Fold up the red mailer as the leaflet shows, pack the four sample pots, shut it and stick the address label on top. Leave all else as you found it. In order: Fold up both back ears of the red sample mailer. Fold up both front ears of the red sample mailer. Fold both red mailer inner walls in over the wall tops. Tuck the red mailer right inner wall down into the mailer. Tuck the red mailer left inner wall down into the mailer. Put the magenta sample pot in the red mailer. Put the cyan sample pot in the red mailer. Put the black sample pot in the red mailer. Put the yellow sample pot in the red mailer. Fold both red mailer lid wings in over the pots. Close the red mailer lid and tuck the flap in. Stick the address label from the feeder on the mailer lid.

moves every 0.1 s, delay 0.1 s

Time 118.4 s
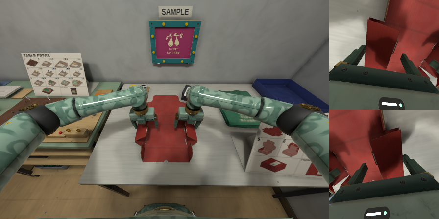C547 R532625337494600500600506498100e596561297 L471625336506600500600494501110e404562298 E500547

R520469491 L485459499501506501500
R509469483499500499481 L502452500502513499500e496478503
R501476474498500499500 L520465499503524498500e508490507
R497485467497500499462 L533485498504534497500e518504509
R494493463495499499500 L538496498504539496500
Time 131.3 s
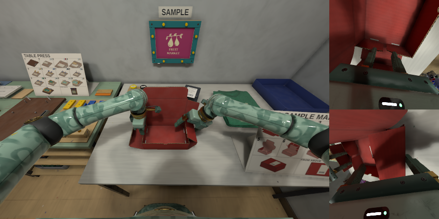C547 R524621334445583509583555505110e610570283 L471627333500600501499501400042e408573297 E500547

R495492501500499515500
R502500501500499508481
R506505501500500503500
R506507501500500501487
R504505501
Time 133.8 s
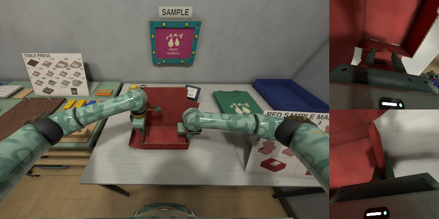C547 R530641335504596527600496499019e594571295 L471627333501600500499500400043e408573297 E500547

R503496501521499498500
R502493501526499498490
R502496501521500499500
R504503501512500499500e502507495
R503508501e499504498
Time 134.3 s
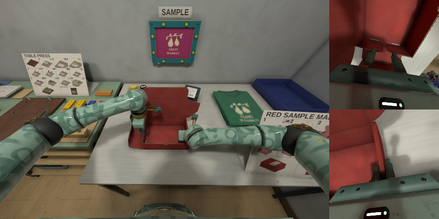C547 R530640335504582557600496499011e596576291 L471627333501600501498501400043e408573297 E500547

R503511501
R503513500
R503514500
hold
R503512501502500499500
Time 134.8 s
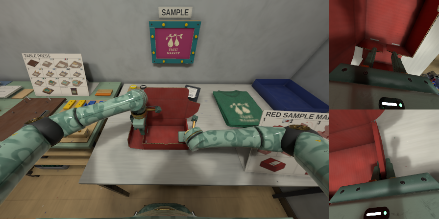C546 R530641335505582557600496498011e596576291 L471628334501600501498501400042e408573297 E500547

hold
hold
R502505500503500501508 L499493498499499501508
R501500498503500502496 L500476497499496501522
R501499498503500502500 L501463497500486499500
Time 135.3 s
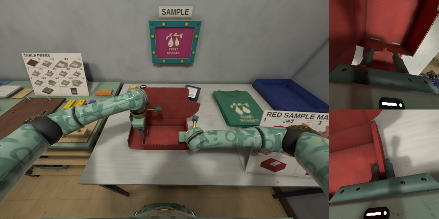C547 R530640333502582557600498498009e597576289 L472621332501600501503501400064e407570297 E500547

R501500499 L499462497500476498510
L496475499500468496500e490483501
L493488501500462496510e488491496
L493494500499460496500
L493495500500461495510
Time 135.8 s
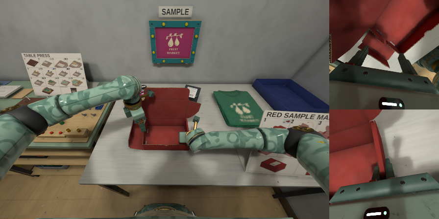C547 R530640334502581558600499498009e598577289 L469611332506600502558498418084e401561298 E500547

L493496500501461495500
L492495501500460496511
L492495501500460496500
L493500501500463495504
L494520501500470495500
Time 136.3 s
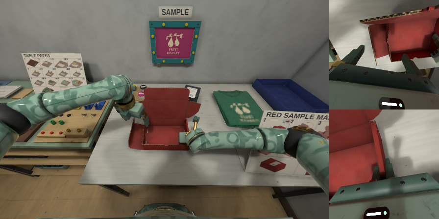C547 R530640334502581558600499498009e598577289 L465610333511599509598490484109e395558295 E500547

L496541500500479496500
L499551500500490497500
L501550499500497497500
L503542499
L505531499501501498500
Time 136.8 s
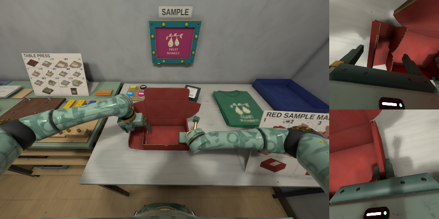C547 R530640334502581558600499498009e598577289 L465633333514598510599486499109e395571290 E500547

L512516499501501497500
L518502499501501496500
L520485499500502490500e500504498
L523473498500503482500
R497500501502499500500 L525470497500503476500
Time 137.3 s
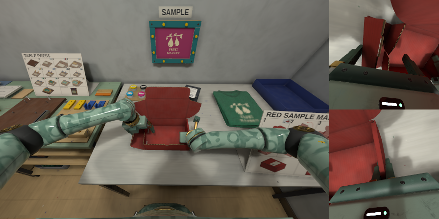C547 R531641334503582557600498498009e598576289 L474629333533594510594467496110e395574289 E500547

L523471498500503473500
L519475499500503474500
L514483499500502478484
L506492500500502485500
L498500500500501492479
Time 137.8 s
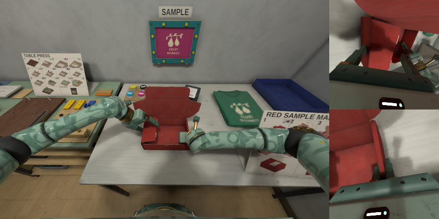C547 R531640334502581558600499498009e598576289 L481620332565576508576436493094e390577281 E500547

L494505500500500496500
R499501500 L496505499500500498487
hold
L500503499500500503497
L500510499499499517500
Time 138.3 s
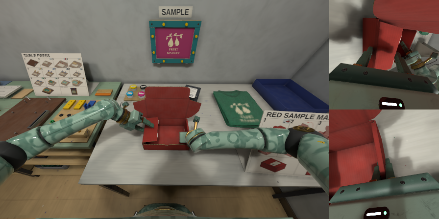C547 R531640334502581558600499498009e598576289 L478622333565575508576435493060e388578279 E500547

L499517500500497532490
L499521502503495537500
L499523503506495535488
L496522503508496528500
L497525501508497520492
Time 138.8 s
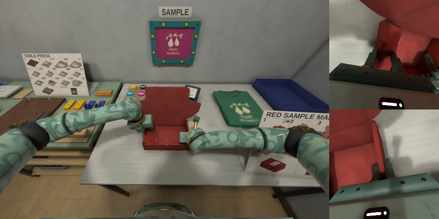C547 R531641334503582557600498498009e598576289 L477634333509598518600491498032e404573295 E500547

L496525500507497512500
L497524500505498507500
L497517500503499505500
L496511500501499505469
L492507500500499505500
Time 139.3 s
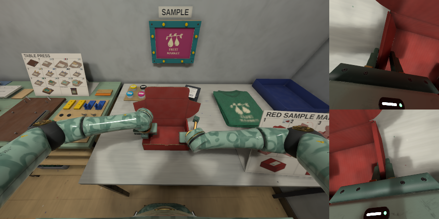C547 R531641334503582557600498498009e598576289 L475641334498597524600502500018e409576296 E500547

L493505499500500505500
L494504499
L495503500
hold
L496502501
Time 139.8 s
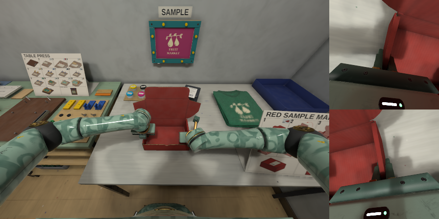C547 R531641334502582557600498499009e598576289 L473642333499597524600501499009e407576295 E500547

hold
hold
L497501501505499506510
L497499501512500505500
L498497501522500505500
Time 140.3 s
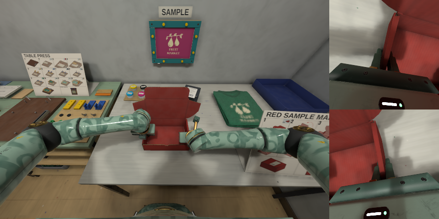C547 R530640333502582558600499499009e598576289 L473641333497594535600503499019e406577294 E500547

L499494500527501503491
L499496500521501501500
L499502500512500501500
L499508500507500502500
L499514499504500502497
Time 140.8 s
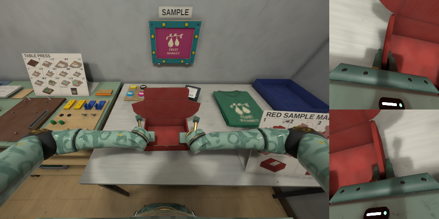C547 R530640334501581559600499500009e598577289 L473640334497582557600504500012e404581290 E500547

L499516498
L500517497
hold
L500514497503501501507
L500513498504501501500
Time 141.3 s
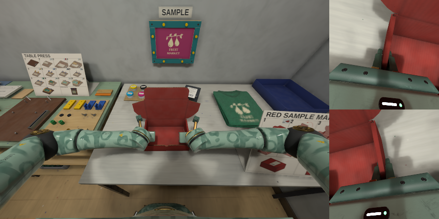C547 R530641333502582557600498499009e598576290 L473641334496583556600504500013e405581290 E500547

hold
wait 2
R500500501500500500500
hold
hold
R500500501
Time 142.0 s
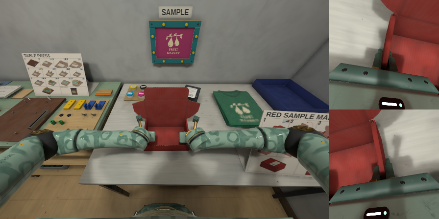C547 R530641333502583556600499499009e598576290 L473641334497583556600504500012e405581290 E500547

R500500501501500500517 L499511497505500501513
L500505497
R500494501502501500500 L500496497
R501481502503501499500 L499481500
R501465502 L499464501504500501500
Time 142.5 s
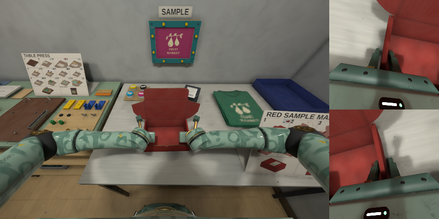C547 R531635333502581558600498499026e598575289 L473635333496582558600505500025e404581290 E500547

R502451500e507476507 L497449500e494479509
R504443498498500500500e509468509 L488447498499498500512
R509441495493500500500e512462507 L470457493495495499500
R513443492488500500500 L454471492491494498519
R518445488484499500500 L444484496490493497500
